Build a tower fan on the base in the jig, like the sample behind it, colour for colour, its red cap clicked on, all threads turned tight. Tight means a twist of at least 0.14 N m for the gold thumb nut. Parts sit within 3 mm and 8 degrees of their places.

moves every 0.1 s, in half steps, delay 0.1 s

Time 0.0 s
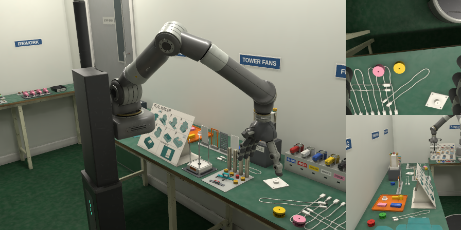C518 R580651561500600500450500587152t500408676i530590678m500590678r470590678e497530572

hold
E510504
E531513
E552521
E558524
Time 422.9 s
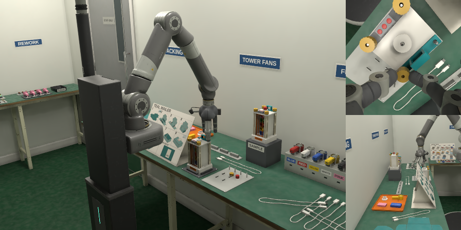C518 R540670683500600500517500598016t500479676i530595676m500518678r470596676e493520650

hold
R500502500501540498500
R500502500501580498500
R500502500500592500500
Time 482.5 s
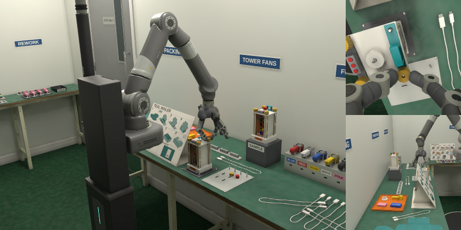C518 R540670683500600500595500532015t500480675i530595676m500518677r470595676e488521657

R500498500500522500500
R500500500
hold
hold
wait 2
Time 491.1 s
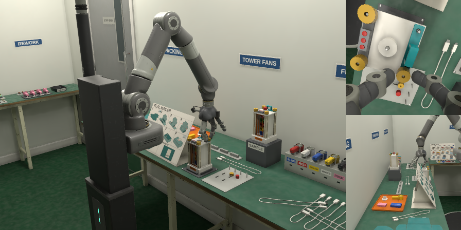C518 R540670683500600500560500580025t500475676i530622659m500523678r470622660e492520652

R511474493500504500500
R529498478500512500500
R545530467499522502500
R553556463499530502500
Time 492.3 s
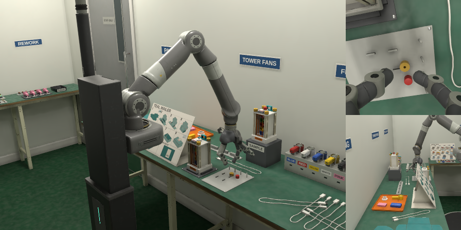C518 R566697664499600500590501544030t500472676i530625657m500526678r470624657e518542655

R510520491501502498500
hold
hold
R499498502500500500500
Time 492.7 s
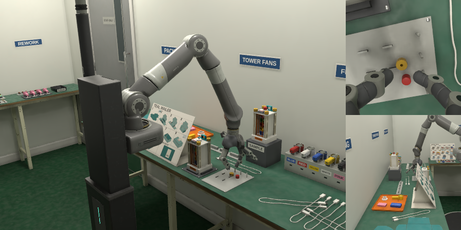C518 R569703661500600500591500541030t500472676i530625657m500526678r470624657e522547654

hold
R500500500
R498504499
R496512499
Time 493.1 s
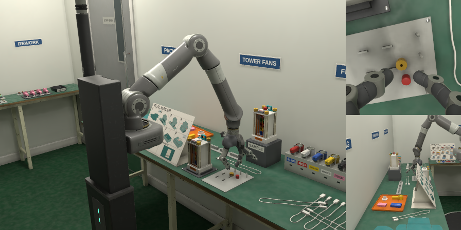C518 R569702662500600500591500541030t500472676i530625657m500526678r470624657e522546655

R494520498
R496526499
R501528498
R501530498
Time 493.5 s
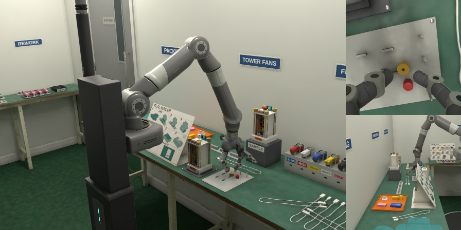C518 R568707661500600500591500541030t500472676i530625657m500526678r470624657e524549655

R500526500
R498518499
R500508500
hold
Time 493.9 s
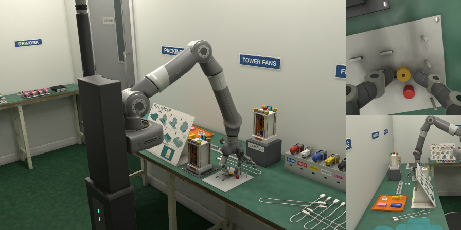C518 R568712661500600500591500541030t500472676i530625657m500526678r470624657e527553655

hold
Rt500504500m500496500
Rt500505500m500495500
Rt500505500m500495500
Rt500505500m500495500
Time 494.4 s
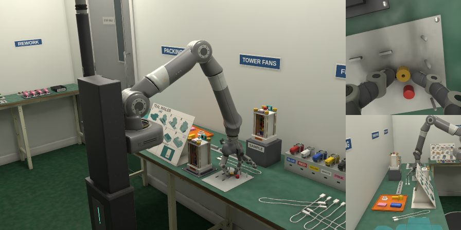C518 R568712661500600500591500541024t500475676i530625657m500522678r470624657e527554655

Rt500505500m500495500
Rt500501500m500499500
Rt500503499i500498501m500494498r500499502
Rt500506498i500495505m500489496r500495504
Rt500508497i500493506m500486495r500493506
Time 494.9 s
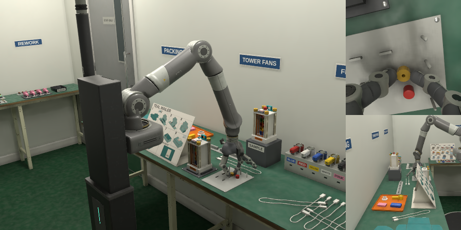C518 R568712661500600500591500541019t500478676i530624658m500520679r470624657e527554655

Ri500492506r500492506
Rt500510496i500492506m500487495r500492506
Ri500492506r500492506
Rt500509497i500492505r500492505
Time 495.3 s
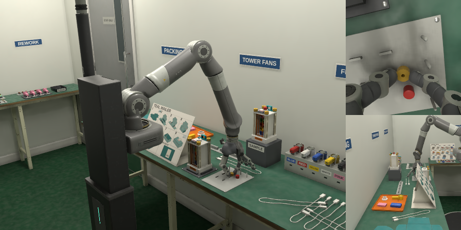C518 R568712661500600500591500541017t500479676i530615665m500518678r470616664e527554655

R500498500i500492505r500492505
R500484500i500492505r500492505
R499466502500498500500i500492505r500492505
R494442504500488500500i500492504r500492504
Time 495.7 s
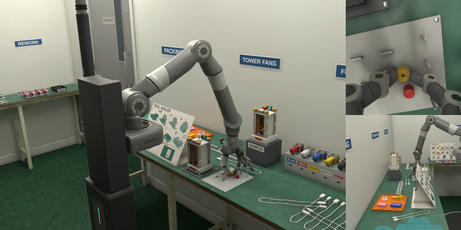C518 R568711661500600500591500541016t500479676i530605671m500518678r470606670e526553655

R489426509500476500500i500495502r500492504
R478418520500470500500i500497501r500494503
R467418529499468502500i500496501r500496502
R460430535499466502500
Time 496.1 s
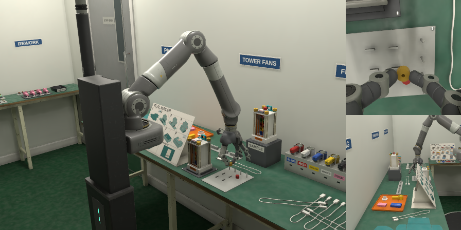C518 R565696664500600500584499554016t500479676i530598675m500518678r470597675e518540653

R460442537499466502500
R457448540499466502500
R451450544500464500500
R446450551500464500500
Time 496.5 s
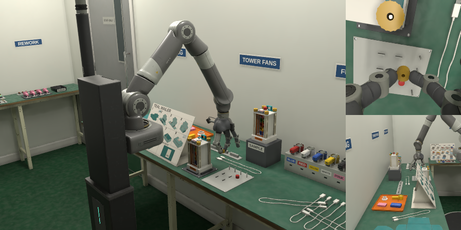C518 R556682672500600500567500574016t500479676i530594676m500518678r470595676e506530652

R441452554499466502500
R443456550497466501500
R448458548499466502500
R450462546499464502500
